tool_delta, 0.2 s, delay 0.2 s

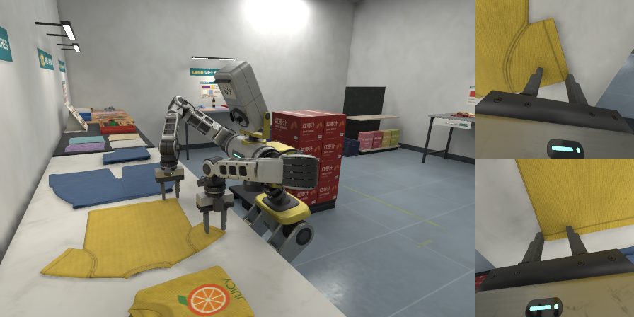R -273 470 1072, 0 100 0, -92 0 -40, 45. L -68 469 821, 0 100 -1, 91 0 40, 45. Base. Camera 1295, 0 27 96, 100 -1 0

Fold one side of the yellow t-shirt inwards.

R500500508 L502499508500500500500 B500500500
